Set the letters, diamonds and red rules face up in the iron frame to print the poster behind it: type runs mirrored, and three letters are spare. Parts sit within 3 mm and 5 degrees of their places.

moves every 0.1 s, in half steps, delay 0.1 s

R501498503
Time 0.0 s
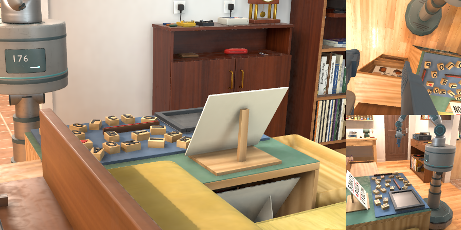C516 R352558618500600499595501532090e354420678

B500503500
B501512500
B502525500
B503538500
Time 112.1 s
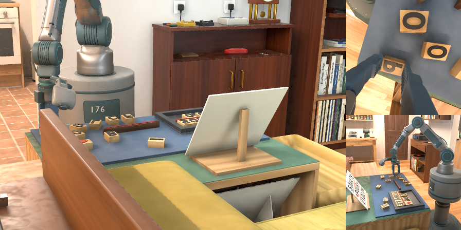C516 R409624616500600499559499420049e416487678

R508440505500494500500
R521430511502484501500
R544436524502464501500
R571454542501438498500
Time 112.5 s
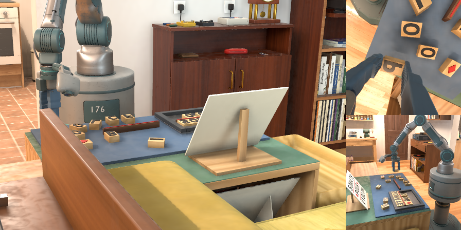C516 R412613617499600499565499424049e418482683

R597474556501416498500
R613488564501402498500
R622496570501394498500
R625498572501390498500
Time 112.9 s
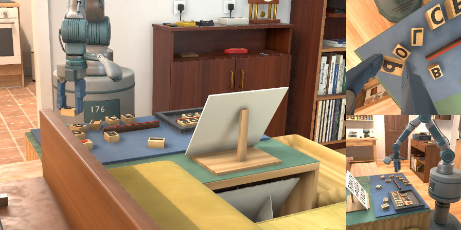C516 R435609630500600499599500484049e429473694

R625498572503390499500
R625498572503392499500
R624498569504392498500
R624498569502390497500
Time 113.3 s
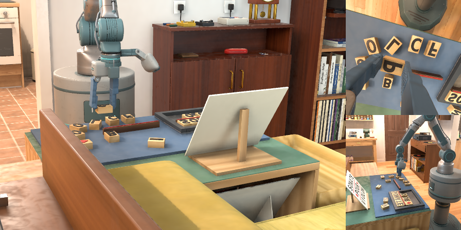C516 R457608642499600499587501549049e438471699

R624498569502390497500
R623498571501390498500
R622500570501394498500
R618502565501396498500
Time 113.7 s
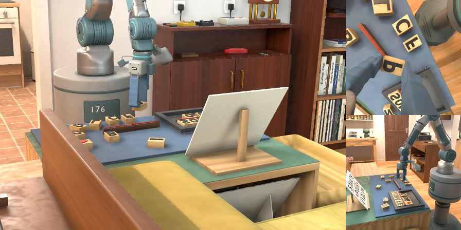C516 R482608656499600499528501596049e450470706

R605506559502408497500
R587512550502424497500
R562516536501444498500
R541516522501462498500
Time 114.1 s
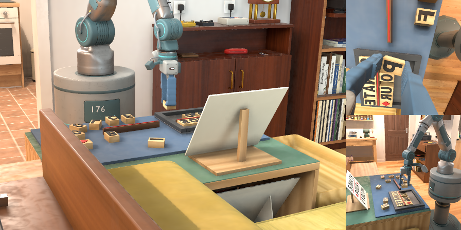C516 R502610667500600499468501595049e461471710

R521512511501480498500
R508508505501492498500
R502504501
hold
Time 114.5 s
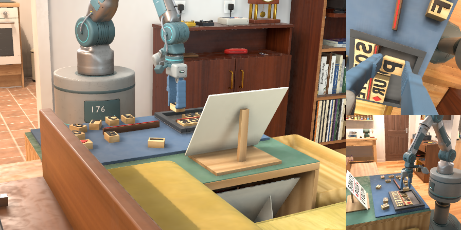C516 R506613669500600500456500590049e465473710

R497500501
hold
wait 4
R496496499
hold
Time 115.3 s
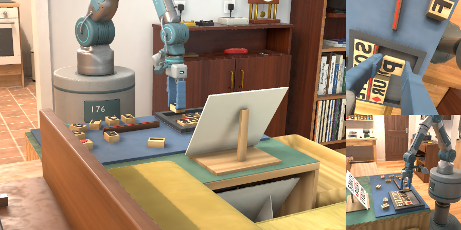C516 R506614669500600500456500590049e465474710

hold
hold
R499508502
R499518502
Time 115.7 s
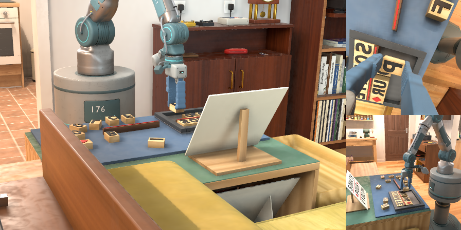C516 R506614669500600500456500590049e465474710

R497530501
R499532502
R506528506498500499500
R515518510
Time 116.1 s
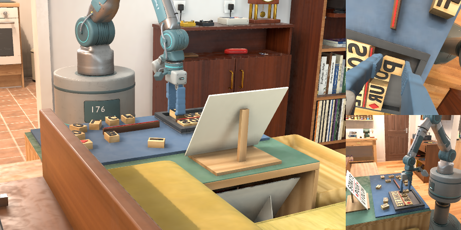C516 R506620669500600500456500590049e468476707

R520508513
R522504514
R515500510
R507500504
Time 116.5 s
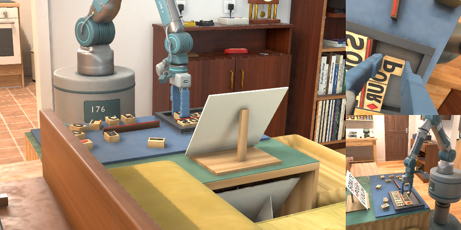C516 R511622671500600499456501590049e472478707

hold
R499500502500500500510
R499498502500500500504
R499498502
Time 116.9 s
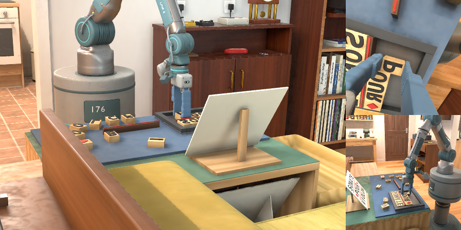C516 R511623672500600499456501590049e472479707

hold
hold
R498488503
R498480503
R502480494
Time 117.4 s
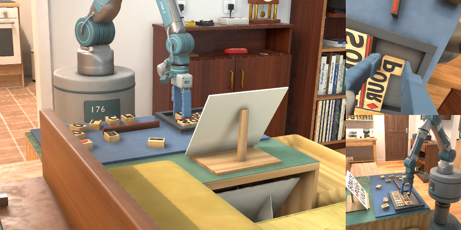C516 R511622672500600499456501590053e472479707

R508492481
R511498472
R513500473
R508498481
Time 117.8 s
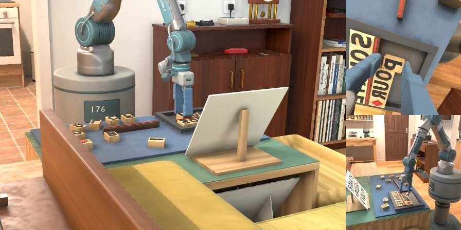C516 R513620669500600499456501590053e472479707

R505496489
hold
R498498499
hold
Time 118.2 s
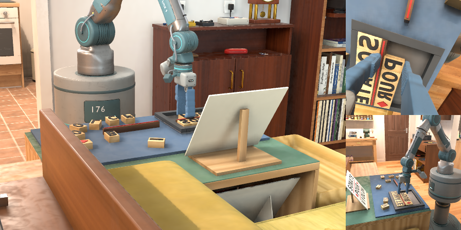C516 R514620666500600499456501590053e472480705

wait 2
R497488505
R493478507
R484464499500506500500
R472458481500514500500
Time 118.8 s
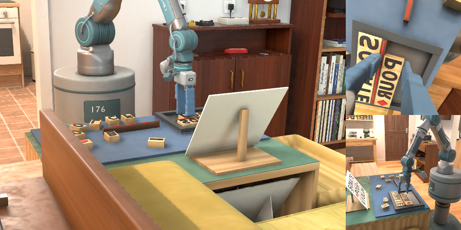C516 R514619666500600499456501590053e471479706

R450464453500530500500
R429476430500544500505
R412488409500556500500
R403494400500562500500
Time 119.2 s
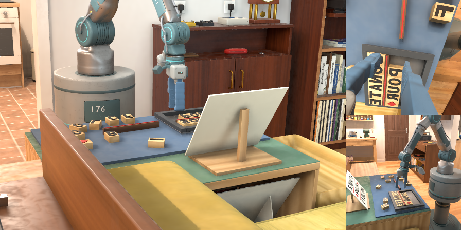C516 R505612658500600499473501596053e464476705

R398498397499564502500
R396500396499564502500
R397498394499564502500
R397498394499564502500
